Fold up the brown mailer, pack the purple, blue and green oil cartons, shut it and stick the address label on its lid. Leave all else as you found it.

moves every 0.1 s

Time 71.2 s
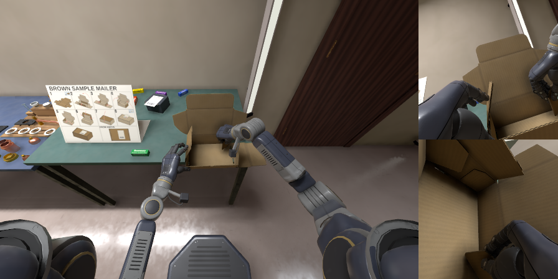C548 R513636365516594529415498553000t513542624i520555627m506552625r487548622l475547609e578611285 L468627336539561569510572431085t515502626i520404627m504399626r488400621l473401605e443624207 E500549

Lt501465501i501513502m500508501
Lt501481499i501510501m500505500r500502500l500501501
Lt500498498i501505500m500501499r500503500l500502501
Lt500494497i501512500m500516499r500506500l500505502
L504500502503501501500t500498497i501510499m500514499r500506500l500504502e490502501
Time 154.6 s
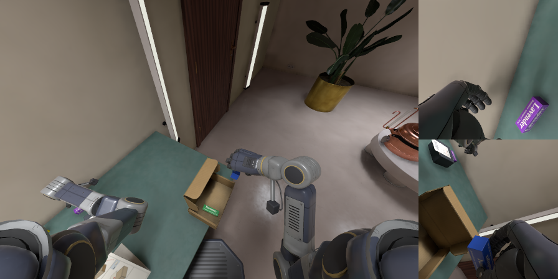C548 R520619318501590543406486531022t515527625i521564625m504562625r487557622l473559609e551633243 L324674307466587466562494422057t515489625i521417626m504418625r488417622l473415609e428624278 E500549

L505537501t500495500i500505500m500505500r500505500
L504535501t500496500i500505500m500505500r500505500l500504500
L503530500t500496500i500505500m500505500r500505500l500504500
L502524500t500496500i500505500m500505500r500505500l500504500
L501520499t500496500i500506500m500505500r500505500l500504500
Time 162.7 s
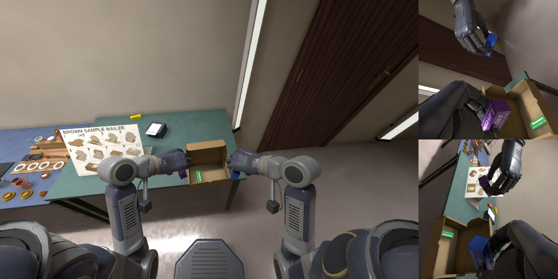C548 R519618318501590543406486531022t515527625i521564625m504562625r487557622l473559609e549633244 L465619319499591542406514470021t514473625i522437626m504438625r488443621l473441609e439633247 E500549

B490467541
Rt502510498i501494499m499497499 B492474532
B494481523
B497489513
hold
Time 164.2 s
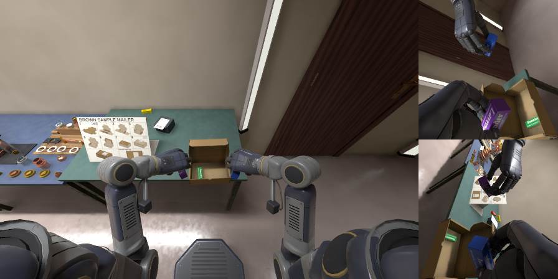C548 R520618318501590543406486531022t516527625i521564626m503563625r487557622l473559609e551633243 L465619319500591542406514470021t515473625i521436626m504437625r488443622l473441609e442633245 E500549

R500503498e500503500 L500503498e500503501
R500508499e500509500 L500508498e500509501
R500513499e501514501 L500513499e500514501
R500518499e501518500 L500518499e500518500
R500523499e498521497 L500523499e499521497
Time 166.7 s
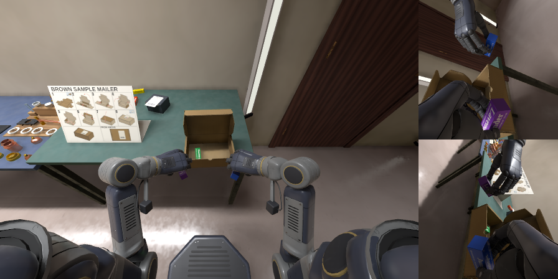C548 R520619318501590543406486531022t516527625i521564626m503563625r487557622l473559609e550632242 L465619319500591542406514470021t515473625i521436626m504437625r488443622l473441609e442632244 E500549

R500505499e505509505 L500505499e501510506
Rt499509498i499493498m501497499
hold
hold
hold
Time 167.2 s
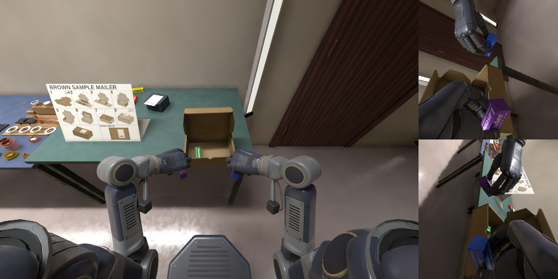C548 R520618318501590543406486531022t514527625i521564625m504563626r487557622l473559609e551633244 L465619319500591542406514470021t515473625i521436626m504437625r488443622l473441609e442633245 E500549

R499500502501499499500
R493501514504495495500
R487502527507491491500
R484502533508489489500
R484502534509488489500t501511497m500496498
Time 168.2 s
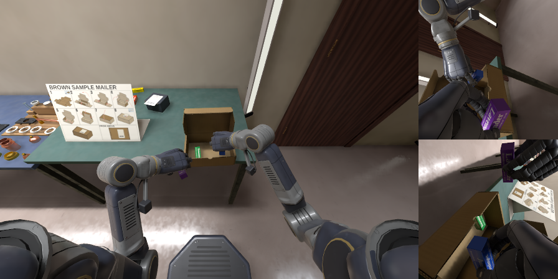C548 R506621350511574567401517497021t515527624i521564626m504563625r487557622l473559609e566623272 L465619318500591542406514470021t515473625i521436626m504437625r488443622l473441609e442633245 E500549

R491528535505493494500 Lt499487496i499509497
R496540524
R499546512
R500538504
R500524500
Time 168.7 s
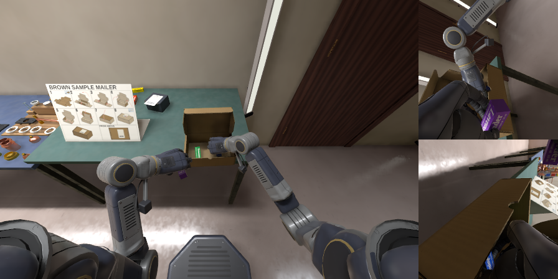C548 R504641360511571569402521494021t515527624i521564626m504563625r487557622l473559609e564625271 L465619318500591542406514470021t514473624i521437626m504437625r488443622l473441609e442633245 E500549

R501512499501500500500
Rt501508498i499493498m501496499
hold
Lt501487497
Rt501507499i500495499m500498499
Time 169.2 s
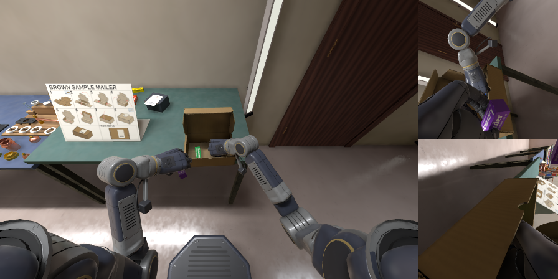C548 R505643360511571570402521494022t515526624i520564626m505562625r487557622l473559609e563626269 L465619318500591542406514470021t514473624i521437626m504437625r488443622l473441609e442633245 E500549

Rt500503500i500499500m500499500
R500500499t500499500i500501500m500501500r500501500l500501500
Rt500498500i500502500m500503500r500503500l500503500
Rt500497500i500504500m500504500r500504500l500504500
Rt500496500i500505500m500505500r500505500l500505500
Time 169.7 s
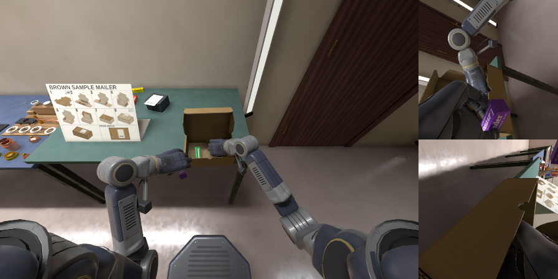C548 R505643360511571570402521494028t515523625i520566625m504566626r487560622l473562609e563626269 L465619318500591542406514470021t514473624i521437626m504437625r488443622l473441609e442633245 E500549

Ri500508500m500506500r500512500l499512500
Rt500499500i501508500r500509500l500510500
Ri501508500r500508500l500508500
R499500499
hold
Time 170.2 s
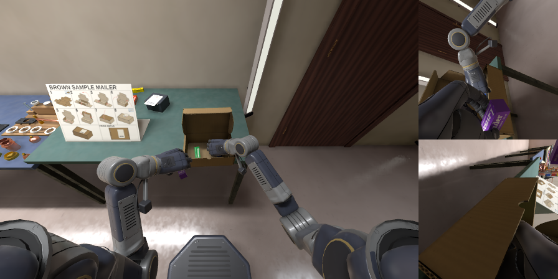C548 R505643360510571570402521494035t515521625i521572625m504571626r487571622l472574609e563626269 L465619318500591542406514470021t514473624i521437626m504437625r488443622l473441609e442633245 E500549

Lt502487497r500502499
Ri501504501
hold
Ri501503501
R500498499e504498503
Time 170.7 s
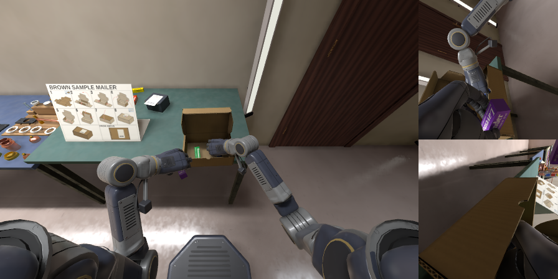C548 R505643360510571570402521494036t515521625i521573625m504571626r487572622l472574609e563626269 L465619319500591542406514470021t515474624i521437626m504438625r487444621l473441609e442633245 E500549

R500481498i501502501
R500461496
R501453489i500497500
R502456481499501501500
R506467472497504504500
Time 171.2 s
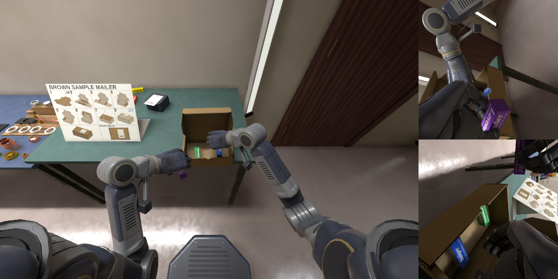C548 R505623354510572569402519495036t515521625i522573626m504571626r487572622l472574609e566622275 L465619318500591542406514470021t515474624i521437626m504438625r487444621l473441609e442633245 E500549

R510480465494507507500i499498500 L502500502500501501500
R514490464492510509500 L515500516501505505500
R515495466492511510500 L529501532502510508500
R515498468492511510500 L536502540502513510500
R515498469491511510500 L536502541502513511500
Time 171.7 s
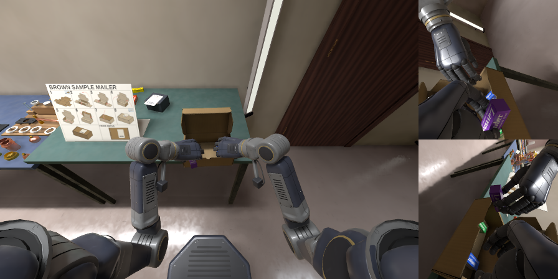C548 R512619335508582557401502511035t515521625i521571626m504571626r487572622l472574609e563628262 L477620332495589544401502485021t515474624i521437626m504438625r487444621l473441609e447631258 E500549

R515498469491511510500 L535502541502513511500
R514498468492510510500 L533505540502512510500
R514498468492510510500 L524515539502510507500
R513498470492510509500 L514527536502506504500
R508499481495506506500 L506540525501503502500e500502496
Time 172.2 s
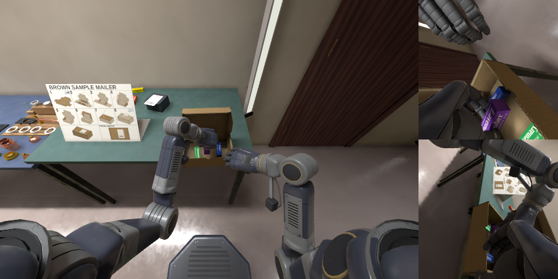C548 R519619319501590543406487530035t515521625i521571626m504571626r487572622l472574609e552633245 L490629353490587548401488501021t515474624i521437626m504438625r487444621l473441609e453625275 E500549

R502500493498502502500 L501547513e497507486
L499539505
L499525501r501500500
L499512499
Lt500490498i500506498r500499500
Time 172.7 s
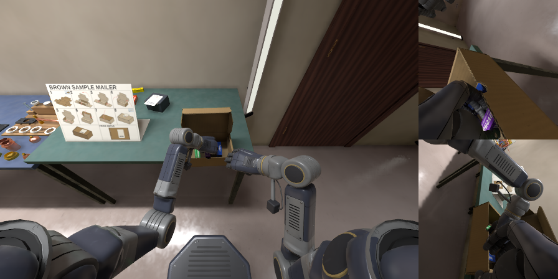C548 R520619318501591542406486531035t515521625i521571626m504571626r487572622l472574609e551633243 L491643356490587548401488502021t515474624i521437626m504438625r488444621l473441609e452627270 E500549

Lt499489498i500507498r500498501
Lt500487497
Lt500490498i500506498m500502499
Lt500497500i500502500m500501500r500499500
Lt500501500i500499500m500499500l500499500
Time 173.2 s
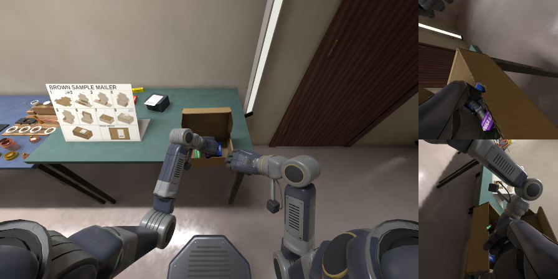C548 R520619318501591542406486531035t515521625i521571626m504571626r487572622l472574609e551633244 L490643356490587549401488502022t515475625i521436626m504437625r488444620l473441609e451627270 E500549

Lt500502500i500498500m500498500r500498500l500497500
Lt500503500i500497500m500496500r500496500l500496500
Lt500504500i500496500m500495500r500494501l500495500
Lt500504499i500494499m500493500r500488501l500488500
Lt500501499i500493499r500488501l500490500
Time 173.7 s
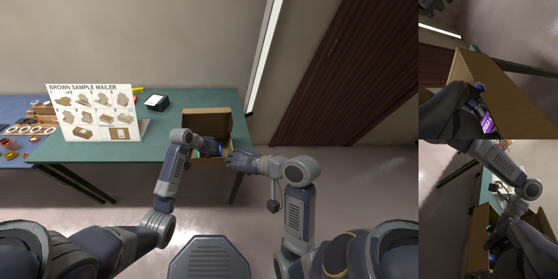C548 R520619318501591542406486531035t515521625i521571626m504571626r487572622l472574609e551633244 L490643356490587548401488502033t515479624i521432625m504431625r488434621l473431610e451627270 E500549

Li500493500l500492500
Lt500499500
Li500496501
hold
hold
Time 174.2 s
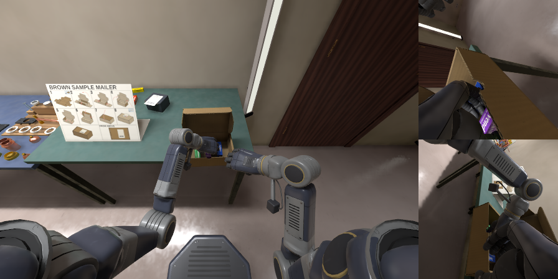C548 R520619318501591542406486531035t515521625i521571626m504571626r487572622l472574609e551633244 L490643356490587548401488502035t515479624i521428625m504429625r488428621l472426609e451627270 E500549

R490505501502494498500t500494500i500507500m500508500r500507500l500507500 L500477497t500507500i500489500m500492500r500492500l500492500
R481511502505487496500t500486500i500515500m500516500r501513500l500515500 L500454494i501488500
R478513502506484495500r500513500 L500446487500498499500i500495500
R477513502505485495500r500509499 L500452480499496498500i500501500
R478513503505485495500i500503499 L499459481499490496500i500503500
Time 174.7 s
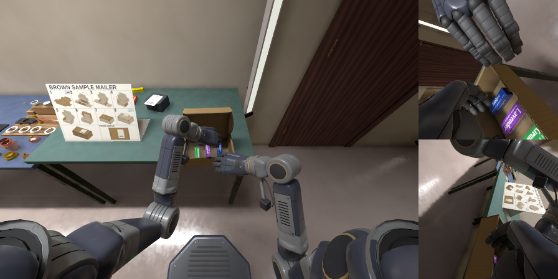C548 R509625320497587549401493507063t515508625i521586626m504587626r487586622l472589609e551633243 L490621350490588547401490497050t515485624i521419625m504421625r488420621l472418609e454624275 E500549

R478513503506484495500 L498466486498485494500i500502500
R478513503506484495500 L497472490497483493500
R478514503506485495500 L497475493497483493500
R478514504505485495500 L497477494497483493500e512494504
R480516505505485495500e512497516 L497477495498482493500
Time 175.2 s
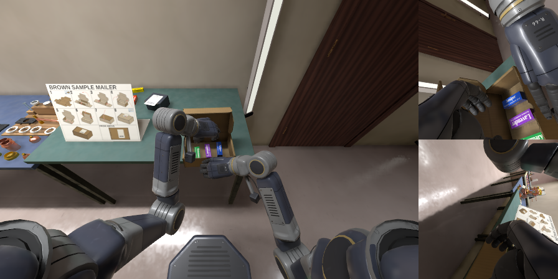C548 R497632323490582556403503478064t515507625i521587625m504587626r487587621l472589609e554633248 L489607345488591539406502466050t515486624i521420625m504421625r488420621l472418609e459622278 E500549

R486524512504486495500 L497477494498482494500
R493530519502489495500 L497477494497483494500
R497521521501494497500 L497477494497483493500
R499507520 L497477495498482493500
R499500520 L497477494498482494500
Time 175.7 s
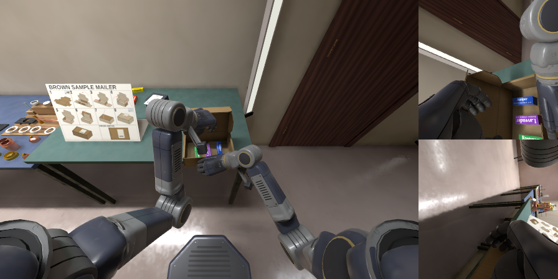C548 R494642333488581557407510465064t516507625i521587625m504587626r487587621l472589609e560630258 L487595342488595530423511437050t515486624i521420625m504421625r488420621l472418609e464617281 E500549

R498499520 L496477494497483494500
R499499520t498499499 L496478496497483493500
R499499518l499502499 L497479498498483493500
R499499511l499502499 L497480502498483493500
Rl500501500 L497482508497483493500
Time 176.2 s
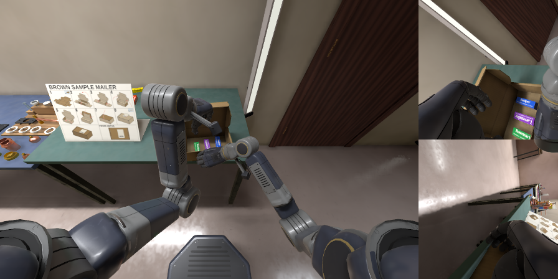C548 R494642342488581557407510465065t515507624i521587625m504587626r487587621l472590609e562627267 L486583342492597522449515415050t515486624i521420625m504421625r488420621l472418609e471610287 E500549

L498486519497483494500
Rl500499501 L499491531498483494500
L499497543498483494500
L500500551498484494500
L500501554499484493500
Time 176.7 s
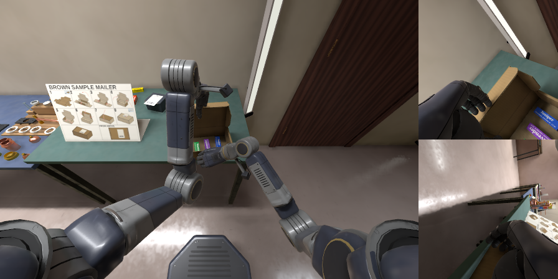C548 R494642342487581557407510465065t515507624i521587625m504587626r487587621l473588609e562627267 L486581363498599515480514403050t515486624i521420625m504421625r488420621l472418609e473601293 E500549

L500502555499484493500
Rt500501501 L500502555499484494500
L500502551499486494500
L500501531500491496500
L499500510
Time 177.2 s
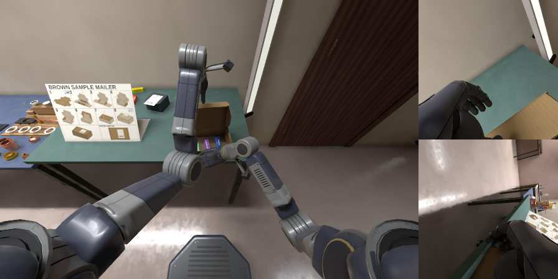C548 R494642341487581557407510465064t515507625i521587625m504587626r487587621l473588610e562627267 L487582386504599512505512401050t515486624i521420625m504421625r488420621l472418609e473590301 E500549

hold
Rt500500499
hold
hold
R512492485499502500500t500499500 L498512498500499500500
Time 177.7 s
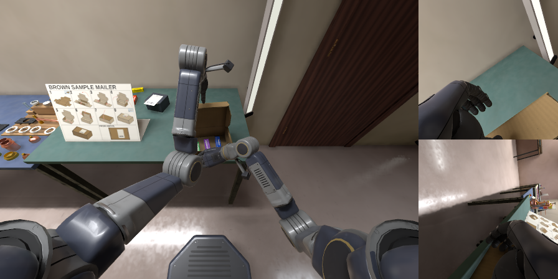C548 R494642341488582557407510466064t515508624i521587625m504587626r487587621l473588610e562627267 L487582386504599513505513401050t515486624i521420625m504421625r488420621l472418609e473590301 E500549

R526485472498506502500 L497524496500497500500
R533482475497511504500 L497529495501496500500e500521487
R535483486496515505500 L496527494500497500500
R536484492495516505500 L497518489493498498500
R536484494494516505500 L499507483487499496500
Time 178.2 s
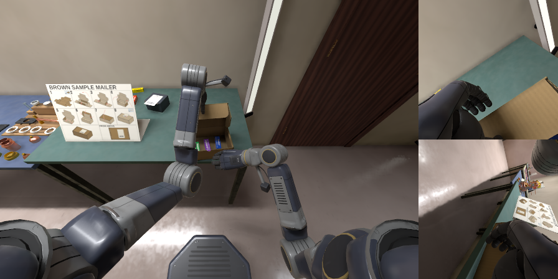C548 R513633331493584553401500488065t515507624i521587625m504587626r487587621l473588610e559631252 L485594382505600506510506401049t515485624i521420625m504421625r488420621l472418609e473598297 E500549

R535484494494517505500 L501504477
R535484493495517505500 L503508473500500500500
R535483492495516505500 L503516470508500503500
R536483492495516506500 L503522469514500505500
R536484493495517506500 L503526472517500505500
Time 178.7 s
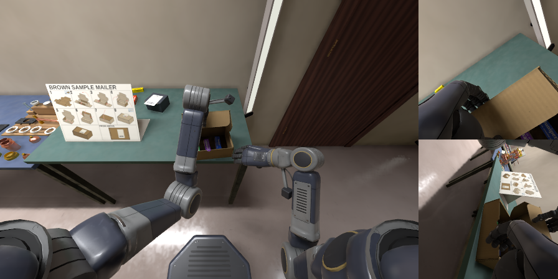C548 R533624328499589546403489519065t515507624i521587625m504587626r487587621l473588610e557632248 L487602368502599516510516402050t515485624i521420625m504420625r488420621l472418609e472610286 E500549

R533485494495515505500 L502526475518499505500t499501501
R520490497497509502500 L502525479518499505500i500501500
R506497499 L502523482517499505500
R499500499499501500500 L501521484517499505500
L501519487517499505500r500502500l500502500
